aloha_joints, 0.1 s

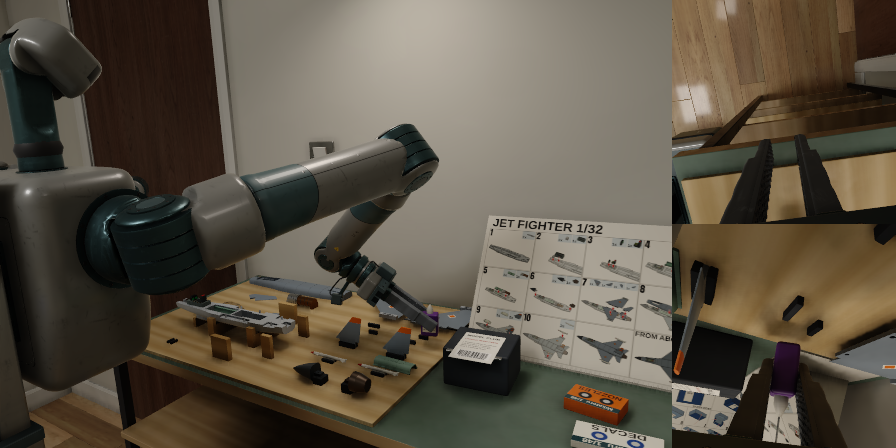R joints 103 22 -134 101 -112 97 -27, 649 -338 861, 25 -77 -58, 95 31 -1, 23. L joints 112 72 -119 117 -88 79 -47, 496 434 888, 0 0 -100, 100 0 0, 24. Torso joints 647. Base. Camera -350 -816 1315, 80 57 -20, 57 -82 -6
[1.946, 1.250, -2.070, 2.039, -1.533, 1.386, -0.819, 0.19, 1.792, 0.379, -2.339, 1.762, -1.959, 1.697, -0.472, 0.18, 0.647, 0.000, 0.000, 0.000]

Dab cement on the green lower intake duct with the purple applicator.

[1.946, 1.250, -2.070, 2.038, -1.533, 1.386, -0.819, 0.19, 1.836, 0.402, -2.223, 1.772, -1.785, 1.667, -0.597, 0.16, 0.647, 0.000, 0.000, 0.000]
